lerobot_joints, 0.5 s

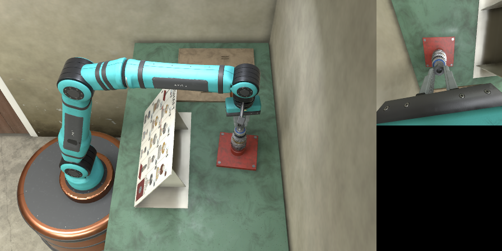R joints 6 10 77 0 93 -102, 758 -76 201, 0 0 -100, -99 -10 0, 23. Base. Camera 653 -892 1399, -5 55 -83, 100 4 -4
{"j1.pos": 6.2, "j2.pos": 10.5, "j3.pos": 76.7, "j4.pos": 0.0, "j5.pos": 92.5, "j6.pos": -102.0, "grip.pos": 21, "forward.pos": 0.0, "left.pos": 0.0, "turn_left.pos": 0.0}

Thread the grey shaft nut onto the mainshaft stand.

{"j1.pos": 6.2, "j2.pos": 10.3, "j3.pos": 78.1, "j4.pos": 0.0, "j5.pos": 91.3, "j6.pos": -102.0, "grip.pos": 0, "forward.pos": -0.1, "left.pos": 0.0, "turn_left.pos": 0.0}
